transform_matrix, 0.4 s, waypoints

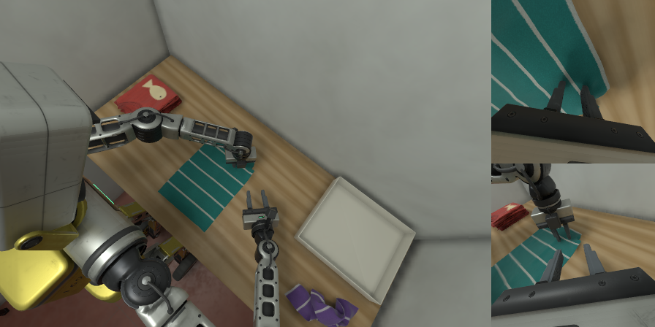R 403 -265 894, 64 64 -43, 70 -71 -1, 40. L 480 -129 799, 0 0 -100, 71 -71 0, 30. Base. Camera 216 -298 1653, 31 17 -94, 64 -77 8
right matrix: 0.308 0.704 0.640 0.403 0.299 -0.710 0.637 -0.265 0.903 -0.005 -0.430 0.894; gripper: 0.040
left matrix: 0.706 0.708 -0.003 0.480 0.708 -0.706 0.004 -0.129 0.001 -0.005 -1.000 0.799; gripper: 0.030
base: 0.000 0.000 0.000

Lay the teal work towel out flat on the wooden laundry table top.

right matrix: 0.305 0.708 0.637 0.402 0.296 -0.706 0.643 -0.264 0.905 -0.007 -0.425 0.894
left matrix: 0.706 0.708 -0.002 0.480 0.708 -0.706 0.003 -0.129 0.001 -0.004 -1.000 0.794
